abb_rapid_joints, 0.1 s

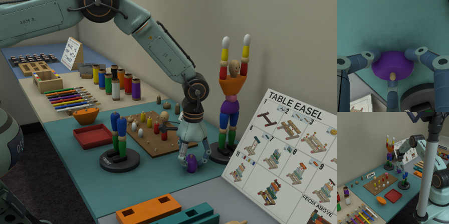R joints 7 60 72 1 42 -55, 586 -74 22, -1 0 -100, 67 74 -1, 44, tips 0 -30 146, 26 14 146, -26 15 147. Torso joints 287. Base. Camera 318 -963 593, 20 90 -40, 98 -20 2
MoveAbsJ [6.9,59.6,72.0,1.3,42.1,-55.4], vmax, fine, tool0;
g_MoveTo 44.1;
Set_thumb [0.0,-30.0,146.3];
Set_index [26.4,14.0,146.4];
Set_middle [-26.4,14.8,147.2];
Set_torso [287.2];
Set_base [0.0,0.0,0.0];

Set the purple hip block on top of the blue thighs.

g_MoveTo 29.4;
Set_thumb [0.0,-27.3,145.5];
Set_index [20.6,12.7,144.7];
Set_middle [-18.7,10.4,144.7];
Set_base [0.0,-0.2,0.0];
